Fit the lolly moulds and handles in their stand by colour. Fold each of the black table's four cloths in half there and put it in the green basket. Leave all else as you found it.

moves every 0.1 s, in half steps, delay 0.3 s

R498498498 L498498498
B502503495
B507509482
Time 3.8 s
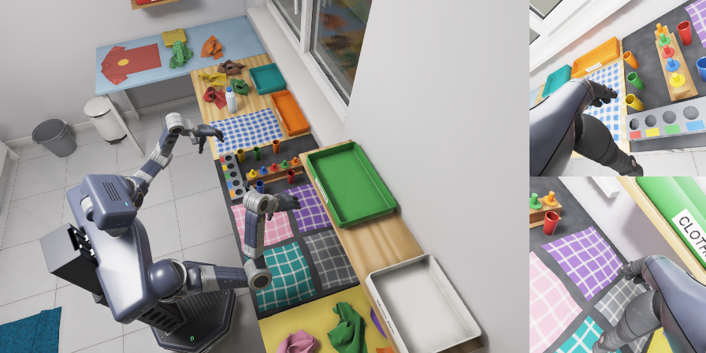C555 R495767390500600500581500558096t515488623i521606624m504606625r487607622l472604602e470779331 L416767478500600500419500441096t515512623i521394624m504394625r487393622l472396602e351779471

L500500500 B515518465
B522525450
B526530440
B527532436
B527531438
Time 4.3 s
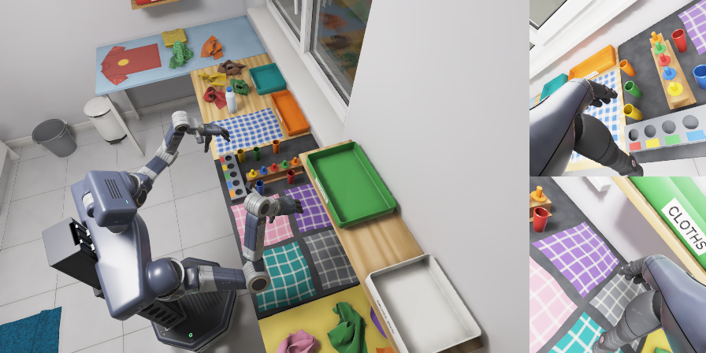C555 R498766385500600500585500552096t515488623i521606624m504606625r487607622l472604602e469779329 L426766479500600500415500447096t515512623i521394624m504394625r487393622l472396602e359779476

B524528445
B518522456
B511514472
B505505489
hold
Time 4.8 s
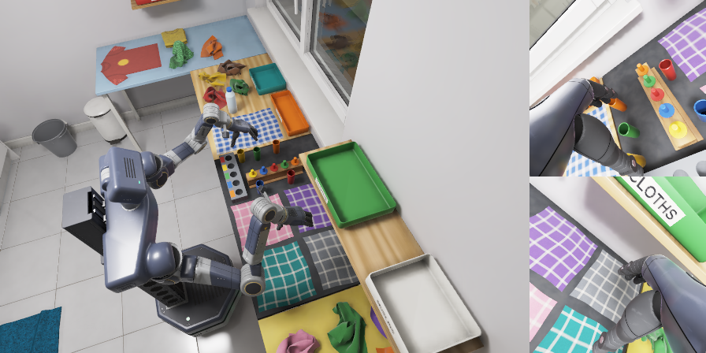C555 R506767374500600499595501532096t515488623i521606624m504606625r487607622l472604602e466779325 L457767482500600500405500468096t515512623i521394624m504394625r487393622l472396602e391778493

hold
R500500498
hold
hold
hold
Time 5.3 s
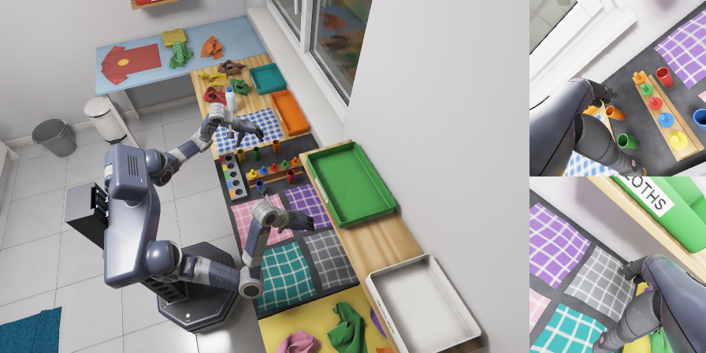C555 R507766371500600500596500529096t515488623i521606624m504606625r487607622l472604602e465779324 L461766480500600500404500471096t515512623i521394624m504394625r487393622l472396602e398778496

hold
hold
hold
Li501500500r500511501l500502501
Li502500500m501500500r500542494l502524507
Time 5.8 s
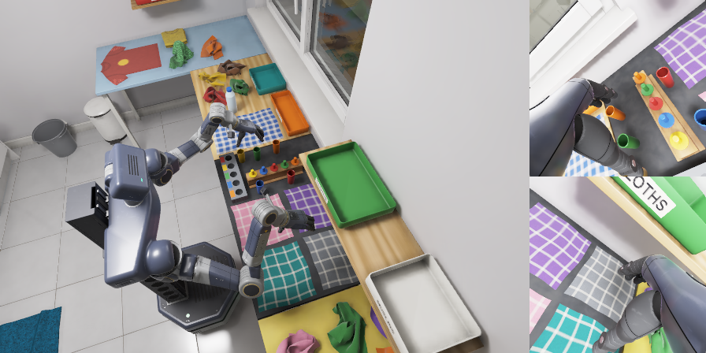C555 R507766372500600500596500529096t515488623i521606624m504606625r487607622l472604602e465779324 L461766481500600500404500471096t515512623i521394624m504394625r487393622l472396602e398779496

Lm502500500r502564467l506554496
Li502500500r503552448l507562468
Lr502523454l504539454
Lr501503475l502512462
hold
Lt500499500i500501500m500501500r500501497
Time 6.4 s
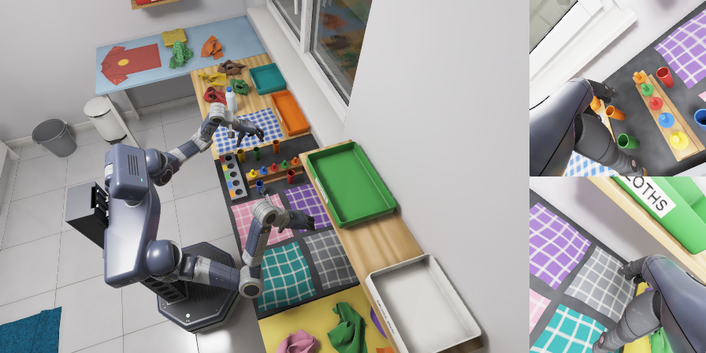C555 R507766372500600500596500529096t515488623i521606624m504606625r487607622l472604602e465779324 L461767481500600500404500471096t515512623i523394624m506394625r489457592l477449599e398779496

L504504506l500500498e492498504
L513512517i500502501r500500499e483496511
L526524535t500495501i500504501m500501500e471494517
L536534548e469494518
L543538558t500494501i500506500m500505500e478502509
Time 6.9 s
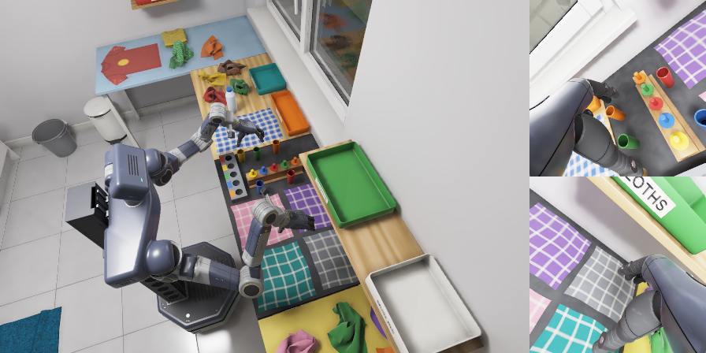C555 R507766372500600500596500529096t515488623i521606624m504606625r487607622l472604602e465779324 L462767481500600500404500471096t515511623i524396624m506394625r490460567l479461561e398778496

L547540560t500495501i500504500m500506500
L549544562t500494500i500504500
L549544562t500495500i500504500m500506500
L547544562t500496500i500505500m500505500
L547544562t500495500i500504500m500506500
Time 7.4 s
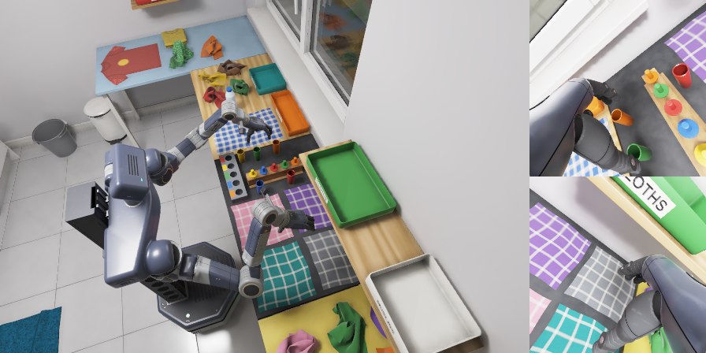C555 R507766372500600500596500529096t515488623i521606624m504606625r487607622l472604602e465779324 L472776495499600499404499471089t515505624i524403625m506399625r490460566l478461560e392778499

L545546556t500495500i500505500m500505500
L540552548t500495500i500505500m500505500
L532558536t500496500m501505500
L519564525t499500500i500499500m501501500e502518492
L511560513t500488500i500506500m500506500r500500499l501500499
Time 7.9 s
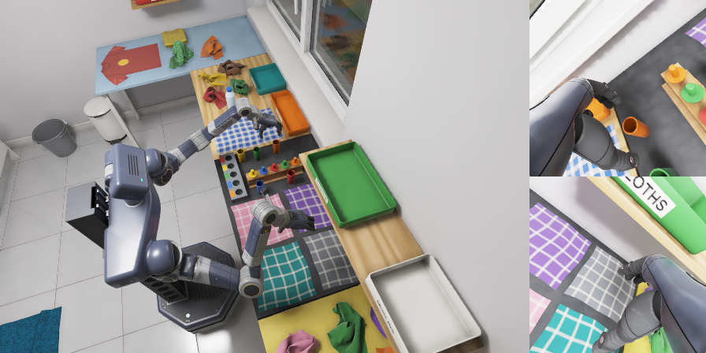C555 R507766372500600500596500529096t515488623i521606624m504606625r487607622l472604602e465779324 L485788511499600499404499471074t515497624i524409625m506407625r490460566l478461560e396779497

L504548506t500499500i500501500m500501500r499500500l501500500
L500530500t501487499i500507500m500507499r500500499l500500499
Lt500505500i500498500m500499500r500500501l500500501
L498500498m500499500
hold
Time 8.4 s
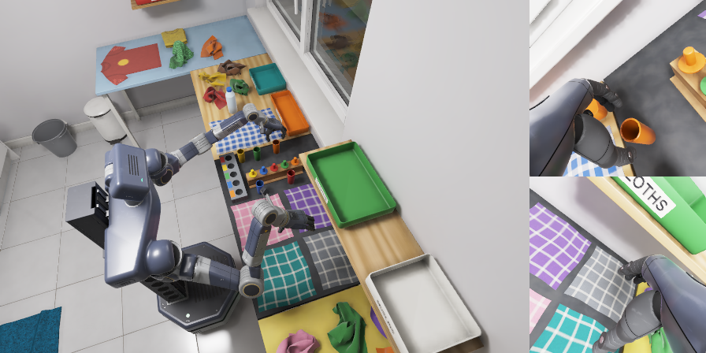C555 R507766372500600500596500529096t515488623i521606624m504606625r487607622l472604602e465779324 L491804518500600500404499471059t515488625i524415626m506413625r490460566l479461559e396783495

hold
Ll500500499
hold
L498496496
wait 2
L498500498
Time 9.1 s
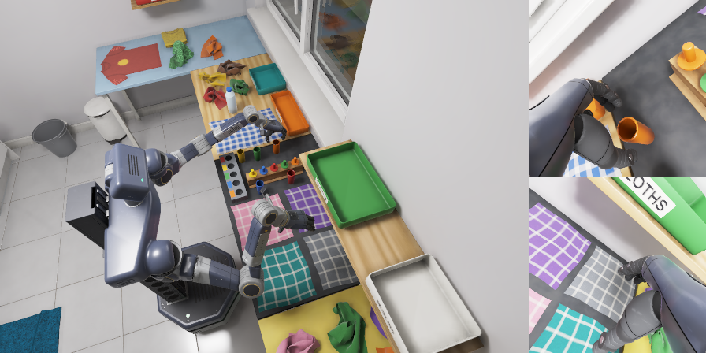C555 R507766372500600500596500529096t515488623i521606624m504606625r487607622l472604602e465779324 L491806518500600500404500471065t515493625i524413626m506413625r490460566l478461560e396785494

L498510498
L498522498
L498532500
L498538500
L496532500
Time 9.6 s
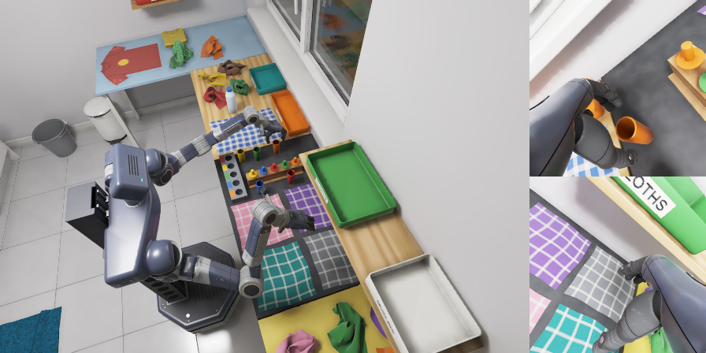C555 R507766372500600500596500529096t515488623i521606624m504606625r487607622l472604602e465779324 L491807518500600500404500471065t515493625i524413626m506413625r490460566l478461559e396785494

L498524498
L498510498
L498502498
hold
hold
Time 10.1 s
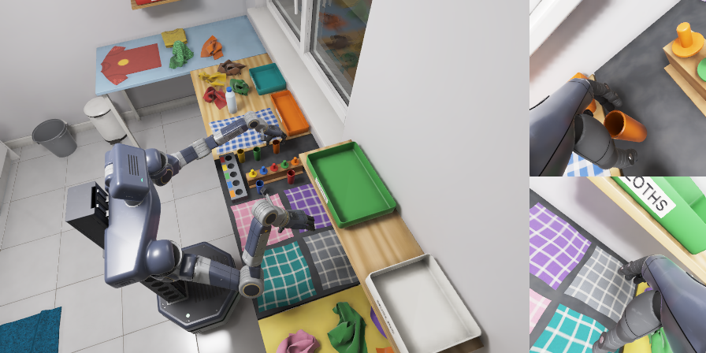C555 R507766372500600500596500529096t515488623i521606624m504606625r487607622l472604602e465779324 L491816518500600500404500471065t515493625i524413626m506413625r490460566l478461559e394790492

Lt500496500i500504500m500505500
hold
Lt500496500i500504500m500505500
Lt500496500i500505500m500505500
Li500505500m500505500
Lt500496500i500505500m500505500
Lt500496500i500505500m500505500
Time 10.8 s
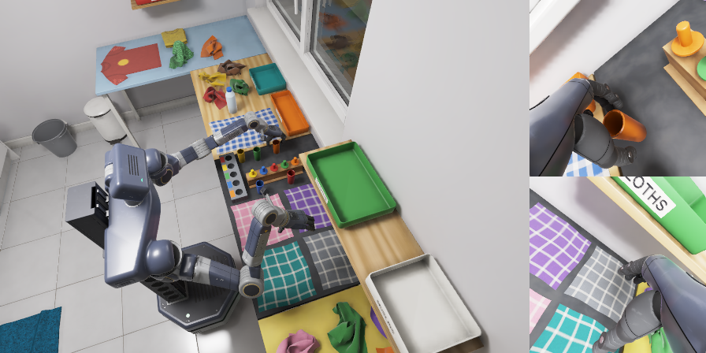C555 R507766372500600500596500529096t515488623i521606624m504606625r487607622l472604602e465779324 L491816518500600500404500471057t515489625i524417626m506418625r490460566l478461559e394790492

Lt500496500i500505500m500505500
Lt500496500i500505500m500505500
Lt500496500i500505500m500505500
Lt500495500i500506500m500505500
Lt500495500i500506500m500505500
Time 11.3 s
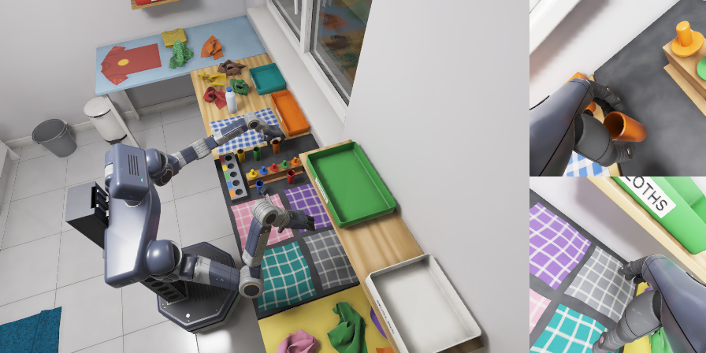C555 R507766372500600500596500529096t515488623i521606624m504606625r487607622l472604602e465779324 L491816518500600500404500471043t515484625i524426626m506426625r490460566l478461559e394790492

Lt500499500i500506500m500500501
Li500506500m500499500
Lt500496499i500502499m500502499
Lt501488498i499504499m500506498r500500498l501500499
Lt501484497i499505498m500507498r500500497l501500497
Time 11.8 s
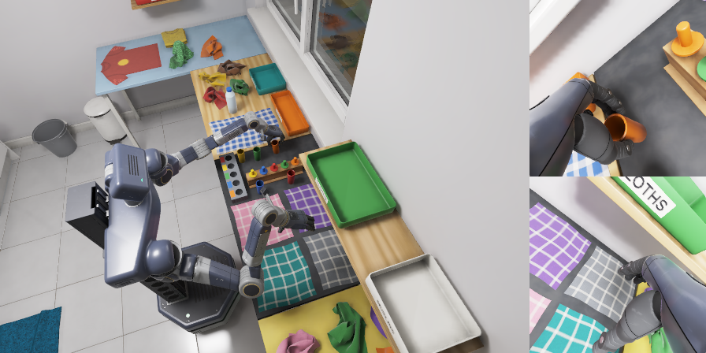C555 R507766372500600500596500529096t515488623i521606624m504606625r487607622l472604602e465779324 L491816518500600500404500471034t515481625i524433626m506430626r490460566l478461559e394790492

Lt501487498i499505499
Lt501487497i499506498r500500497
L498488498r500500497l501499497
L498468498
L498442498r500500497
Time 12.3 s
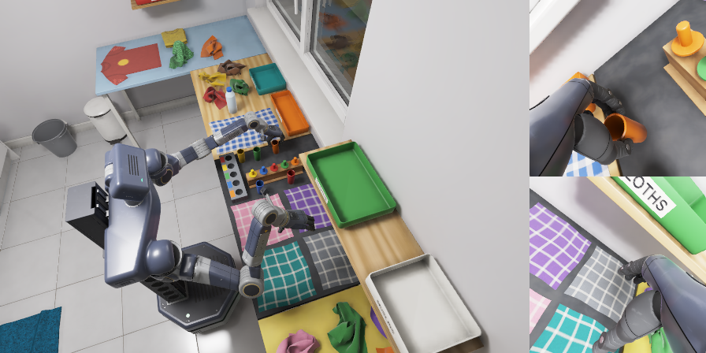C555 R507766372500600500596500529096t515488623i521606624m504606625r487607622l472604602e465779324 L491816518500600500404500471032t515479624i524434626m506430625r490460564l479461557e394790492

L500420498r500500497l500500498e515454515
L496406492
L487404483
L476418465r500499498l500499498
L461438444
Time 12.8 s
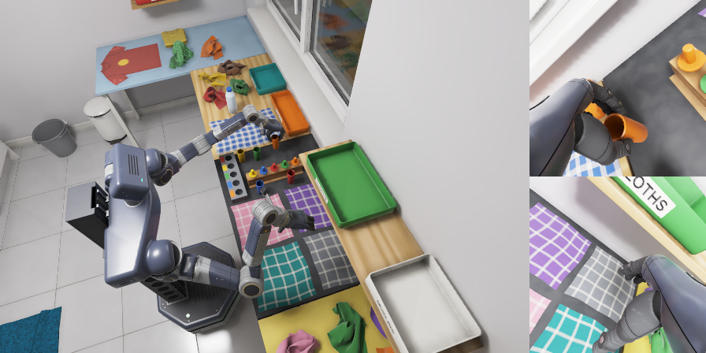C555 R507766372500600500596500529096t515488623i521606624m504606625r487607622l472604602e465779324 L491802518500600500404500471032t516479624i524433625m506430625r490460559l479460553e396784495

L450464428t500487498m500507498
L444484421t500485497i499508498m499508497r500499499l500499499e474524503
L442496419t501483497m499509497e474526501
L442500417t501482496i499509498r499499499e478528497
L442502417r499498499
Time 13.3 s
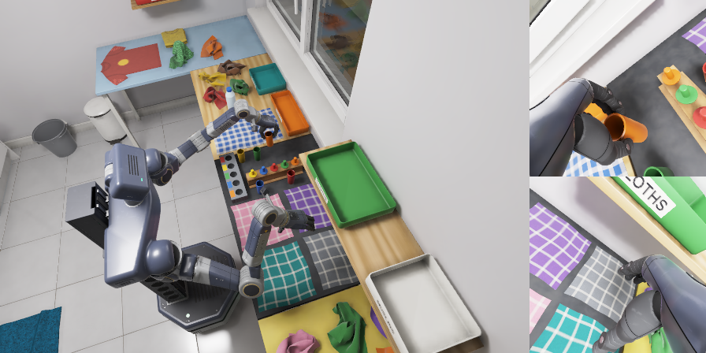C555 R507766372500600500596500529096t515488623i521606624m504606625r487607622l472604602e465779324 L482786505500600500404501471032t515479624i523433625m507430625r490459557l479459551e395780497

L442502417
L444500417e494516494
L444500415e484494509
L442500415e475468525
L442500417e476452531
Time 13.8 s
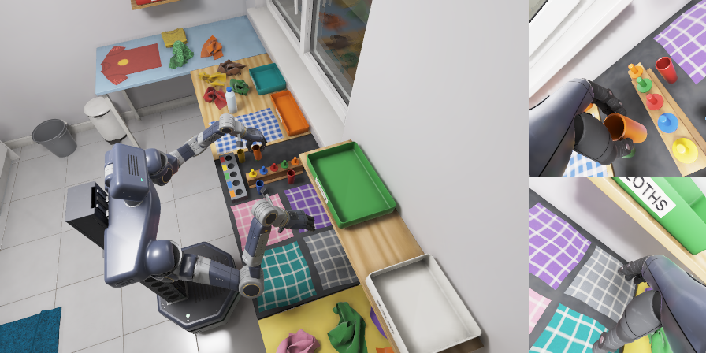C555 R507766372500600500596500529096t515488623i521606624m504606625r487607622l472604602e465779324 L465785480501600500404501471031t515478624i524434625m506431625r490457556l478458551e388788496

L442502417e483442529
L444502417e491432526
L448514424e493434520
L457534436e491448514
L470552453e488478509
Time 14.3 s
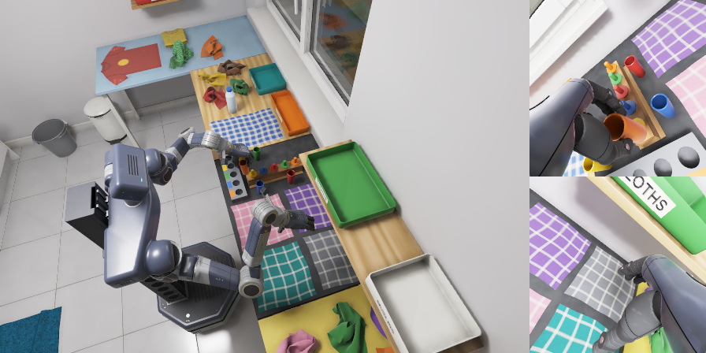C555 R507766372500600500596500529096t515488623i521606624m504606625r487607622l472604602e465779324 L451786460500600501404501471031t515478624i524434625m506431625r490457556l478458551e383779502

L483562477e484512501
L492560490e482532497
L496550496e482530497
L498532498
L498514500
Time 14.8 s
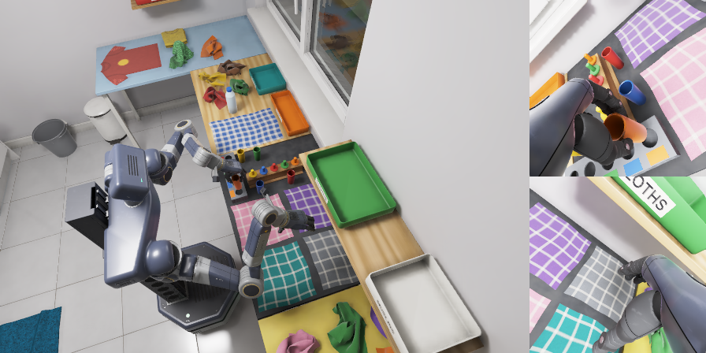C555 R507767372500600500596500529096t515488623i521606624m504606625r487607622l472604602e465779324 L443800448500600500404500471031t515478624i524434625m506431625r490457556l478458551e379772505

hold
hold
hold
L502508498500500502500
L504518500500500506500
L502524500500500506500
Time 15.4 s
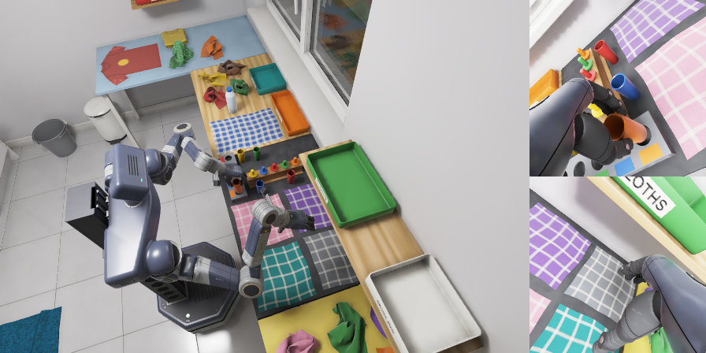C555 R507766372500600500596500529096t515488623i521606624m504606625r487607622l472604602e465779324 L442804448500600500404500471031t515478624i524434625m506431625r490457556l478458551e377775505

L500526500500500504500
L500526500
L498526498
L498522498
L498516500
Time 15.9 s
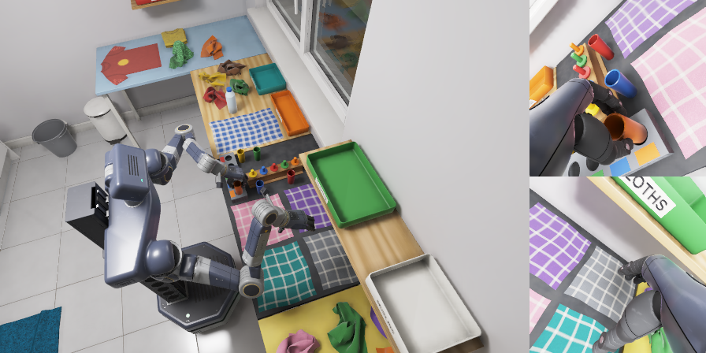C555 R507767372500600500596500529096t515488623i521606624m504606625r487607622l472604602e465779324 L443809448496600500404496471031t515478624i524434625m506431625r490457556l478458551e378777504

L500512500
L500508498
L498508498
hold
hold
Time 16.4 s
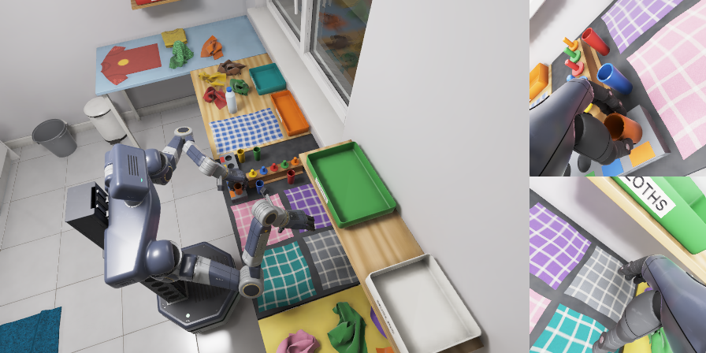C555 R507766372500600500596500529096t515488623i521606624m504606625r487607622l472604602e465779324 L443815448496600500404496471031t515478624i524434625m506431625r490457556l478458551e376780503

L498502500
L498498500e502490502
L498496498
L498492498
hold
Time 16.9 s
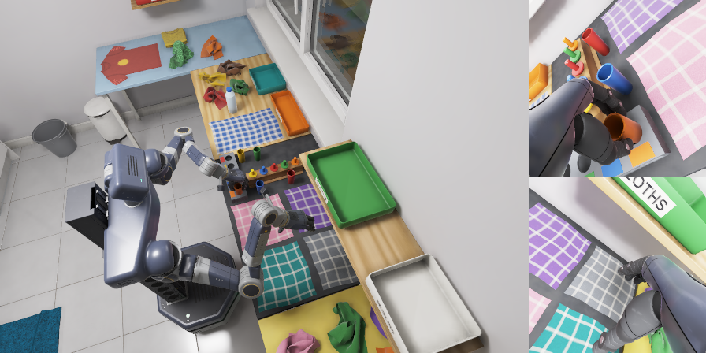C555 R507767372500600500596500529096t515488623i521606624m504606625r487607622l472604602e465779324 L443815448496600500404496471031t515478624i524434625m506431625r490457556l478458551e376780503

hold
hold
L498502500
L498504500
L498506498
L498506498
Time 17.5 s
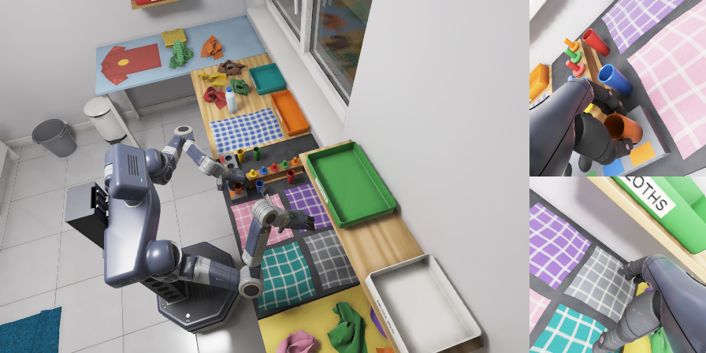C555 R507766372500600500596500529096t515488623i521606624m504606625r487607622l472604602e465779324 L443814448496600500404496471031t515478624i524434625m506431625r490457556l478458551e376778504

hold
hold
Lt501491499i499505499m500505499
Lt500501500i500501500m500501500
Lt500502500i500498500m500498500
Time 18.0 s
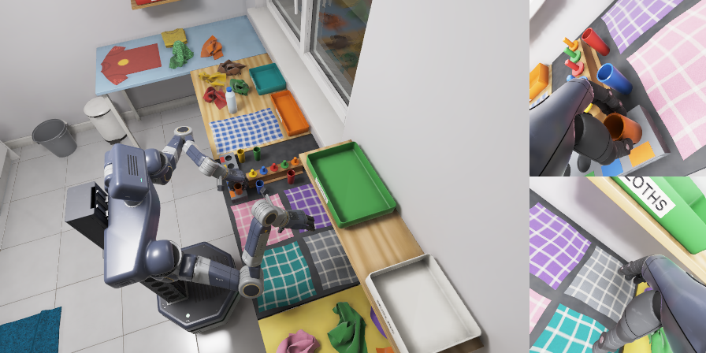C555 R507766372500600500596500529096t515488623i521606624m504606625r487607622l472604602e465779324 L443815448496600500404496471031t515478624i524434625m506431625r490457556l478458551e376779504

Lt500502500i500497500m500497500
Lt500503500i500496500m500496500
Lt500507500i500489500m500492500r500501502l500501501
Lt500513500i500482500m500486500r501503503l501502505
Lt500510500r500502506l500501504
Lm501492500r500501504l501502504
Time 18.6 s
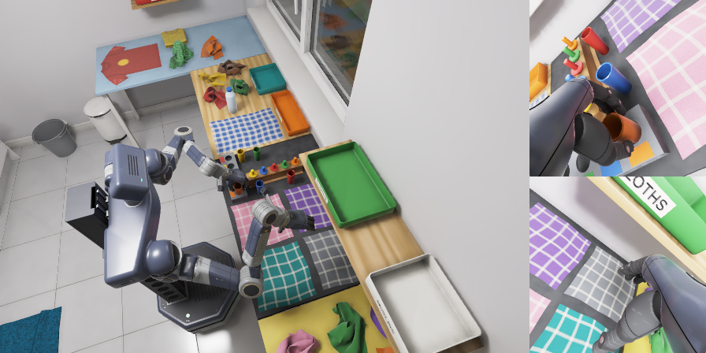C555 R507767372500600500596500529096t515488623i521606624m504606625r487607622l472604602e465779324 L443815448496600500404496471038t515482624i524430626m506427625r490457556l478458551e375779504

Lr500500503l500501504
Lr500500502l501501504
Lr500500502l500499503
Lr500500502l500500502
Lr500500502l500500501
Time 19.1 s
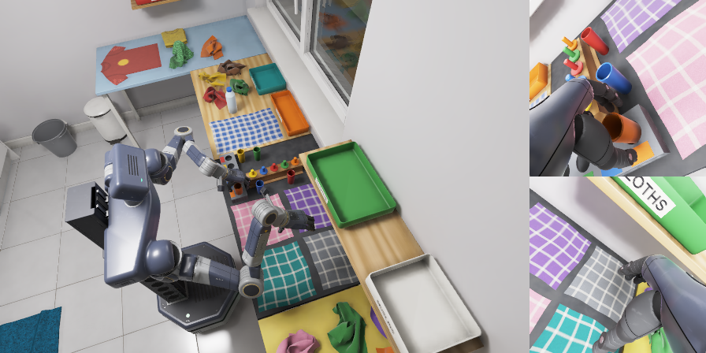C555 R507766372500600500596500529096t515488623i521606624m504606625r487607622l472604602e465779324 L443815448496600500404496471065t514493624i524413626m506413625r490460562l478461558e375779504

Lr500500502
Lr500500502
hold
L498490500
L498474500
L502456498
L508440500
L528446505
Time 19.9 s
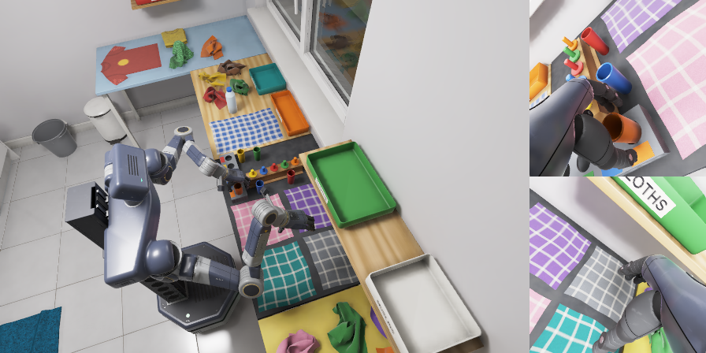C555 R507766372500600500596500529096t515488623i521606624m504606625r487607622l472604602e465779324 L443814448496600500404496471065t514493624i524413626m507413625r490460566l478461559e376778504

L559470509500500498500e540476496
L579490512500500496500e540484492
L587498514502500494500e541492488
L579508512e535502488
L563522511500500496500e523510489
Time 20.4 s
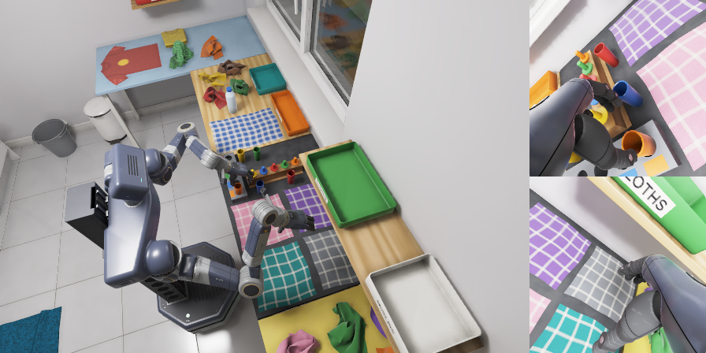C555 R507766372500600500596500529096t515488623i521606624m504606625r487607622l472604602e465779324 L450803449496600500404496471065t514493624i524413626m507413625r490460566l478461559e383773504

L540536508e510518492
L516548501500500496500e496528494
L500548498e490530494
L496540500e490526494
L498528500e494516496
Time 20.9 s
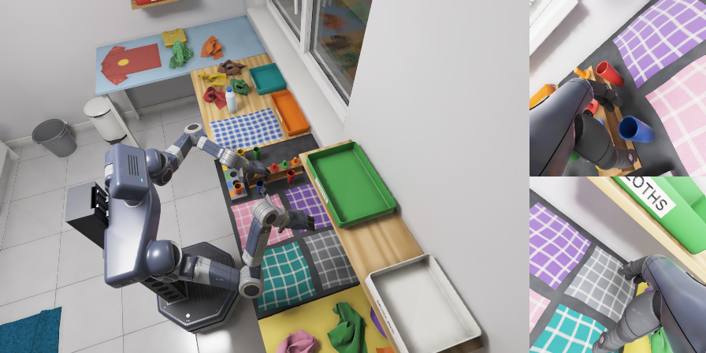C555 R507767372500600500596500529096t515488623i521606624m504606625r487607622l472604602e465779324 L469807452499600500404499471065t514493624i524413626m507413625r490460566l478461559e391773501

hold
hold
hold
Lt501496500i500504500m500504500
Lt501495500m500505500
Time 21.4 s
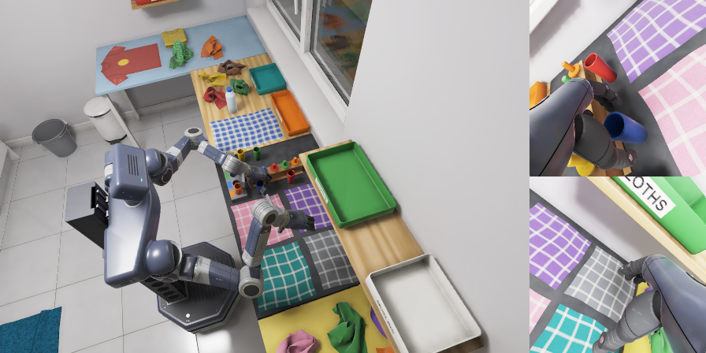C555 R507766372500600500596500529096t515488623i521606624m504606625r487607622l472604602e465779324 L470816452500600500404500471065t514493624i524413626m507413625r490460566l478461559e389778500

Li500504500m500505500
Lt500496500i500505500m500505500
Lt500496500i500505500m500505500
Lt500496500i500505500m500505500
Lt500496500i500505500m500505500
Lt500496500i500505500m500505500
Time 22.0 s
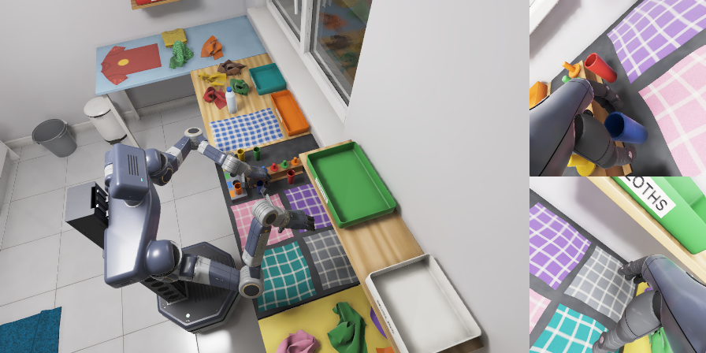C555 R507766372500600500596500529096t515488623i521606624m504606625r487607622l472604602e465779324 L470816452500600500404500471053t515488624i524419626m506420625r490460566l478461559e389778500

Lt500496500i500505500m500505500
Lt500496500i500506500m500505500
Lt500496500i500506500m500505500
Lt500496500i500506500m500505500
Lt500499500i500506500m500501500
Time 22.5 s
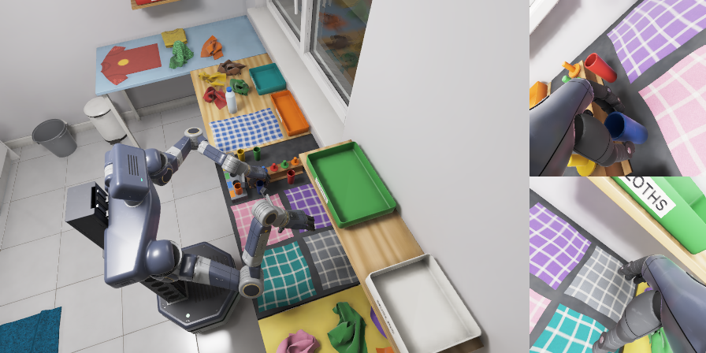C555 R507766372500600500596500529096t515488623i521606624m504606625r487607622l472604602e465779324 L470816452500600500404500471040t515482624i524427626m506428625r490460566l478461559e389778500

Lt499500500i500506500
Lt500494499i500502499m500503499
Lt501487497i499504498m500506498r500500497l501499498
Lt501487498i499503499
Lt501487498i499505499r500500497l501500497
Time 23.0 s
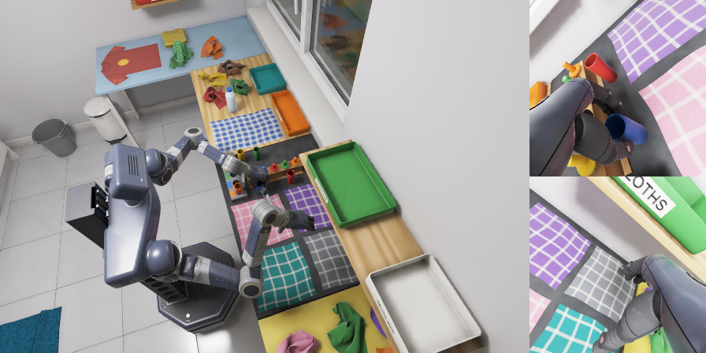C555 R507766372500600500596500529096t515488623i521606624m504606625r487607622l472604602e465779324 L470816452500600500404500471034t515482625i524434626m506431626r490460566l478461559e389778500

Lm499507498r500500497l501500498
Li499506498r500500497l500500498
Lt501487497r500500497l500500498
L498496498i499506498r500500497l500500498
L498478498t501486497l500499498
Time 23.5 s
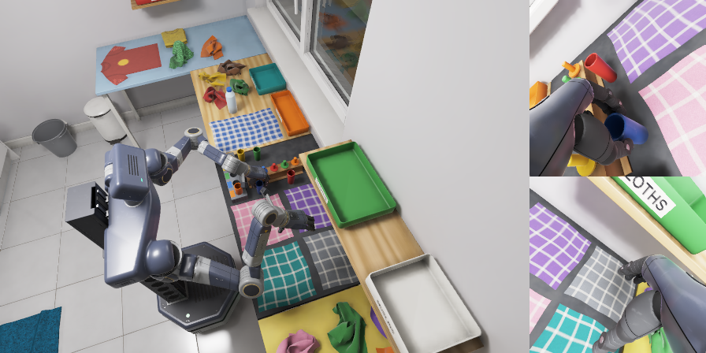C555 R507766372500600500596500529096t515488623i521606624m504606625r487607622l472604602e465779324 L470816452500600500404500471032t515479624i524433626m506431625r490460563l479461557e389778500

L498454500m500508497r500499497l500499498
L498430500l500499498
L494412500t501486497i499507498l500499498e520450505
L476410503t501485497r499499499e505446512
L453422512l500499499
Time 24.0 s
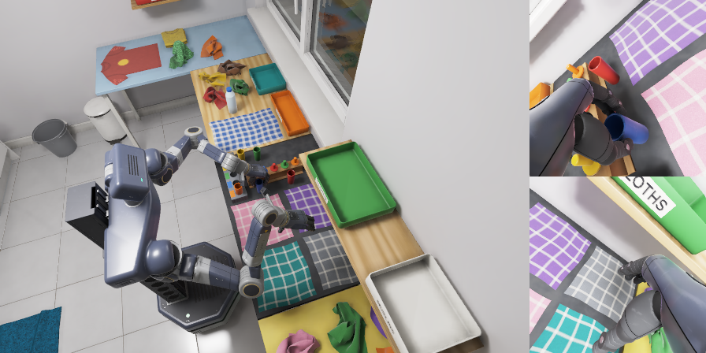C555 R507766372500600500596500529096t515488623i521606624m504606625r487607622l472604602e465779324 L470809453500600500404500471031t515479624i524434625m506431625r490459558l479459553e391774501

L427454522t501483496i499507498m500509497r500499499
L409484527r500499499
L401500529r500498499
L405510529e398524511
L427534522
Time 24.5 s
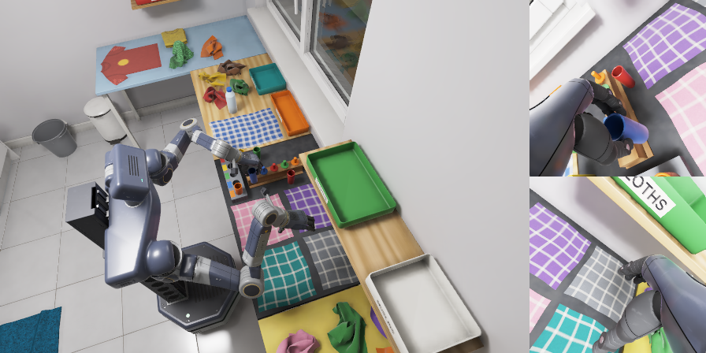C555 R507766372500600500596500529096t515488623i521606624m504606625r487607622l472604602e465779324 L458791456501600500404501471031t515479624i524434625m506432625r490458556l478458551e382768505

L453554512
L476554503
L492544500
L498524498
hold
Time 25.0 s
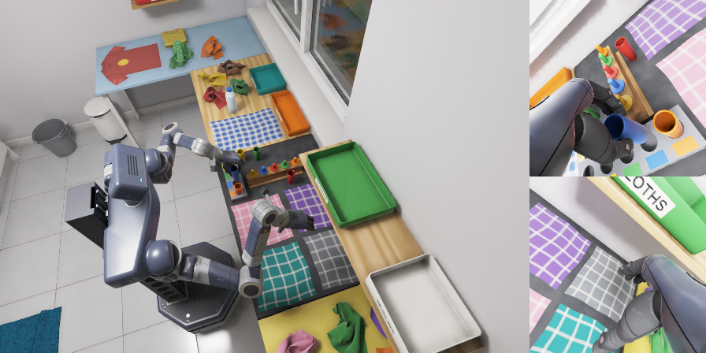C555 R507766372500600500596500529096t515488623i521606624m504606625r487607622l472604602e465779324 L439799462501600500404501471031t515478624i524434625m506432625r490457556l478458551e360778505

hold
L500508498504500502500
L502520498508500504500
L502528498506500504500e508500502
L500532498e498506496
